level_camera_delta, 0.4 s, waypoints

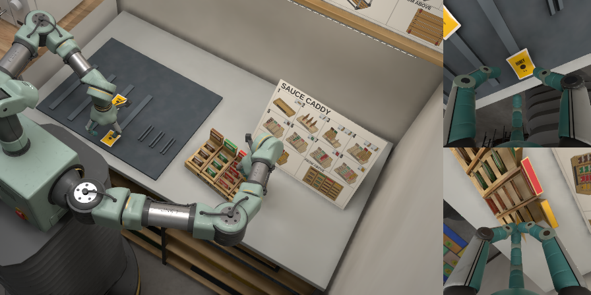R 215 1436 824, -10 98 18, 97 13 -18, 0, tips 0 -8 146, 8 5 147, -7 2 146. L -288 1503 1027, -6 100 4, 85 7 -52, 61, tips 0 39 147, 34 -19 147, -33 -19 147. Base. Camera 1575, 7 84 54, 100 -9 0

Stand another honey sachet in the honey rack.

R504511497502492501500t500510494i484489489m514494491 L494528501500500500501t500500500i500500500m500500500 B500500500
